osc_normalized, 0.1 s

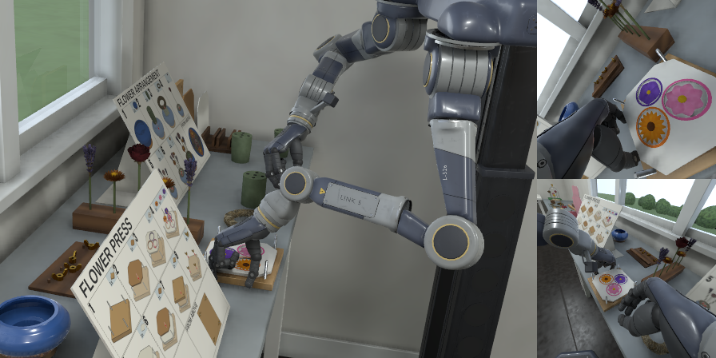R 323 -35 136, -18 43 -88, 92 39 0, 3, tips 15 38 124, 24 56 125, 6 55 125, -10 40 66, -22 39 60. L 448 183 20, 5 20 -98, -97 25 0, 36, tips 14 -12 124, 14 -81 125, 6 -44 74, -10 -41 66, -21 -39 60. Base. Camera 534 1426 730, -10 -92 -37, -99 8 9

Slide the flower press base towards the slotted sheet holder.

[0.000, 0.000, 0.000, 0.000, 0.000, 0.000, 0.95, 0.000, 0.000, 0.000, 0.000, 0.000, 0.000, 0.000, 0.000, 0.000, 0.000, 0.000, 0.000, 0.000, 0.000, 0.000, 0.001, -0.042, 0.002, 0.002, -0.001, -0.027, 0.25, 0.006, 0.001, 0.000, 0.000, 0.000, 0.000, 0.000, 0.000, 0.000, 0.000, 0.000, 0.000, 0.000, 0.000, 0.000, 0.000, 0.000, 0.000]
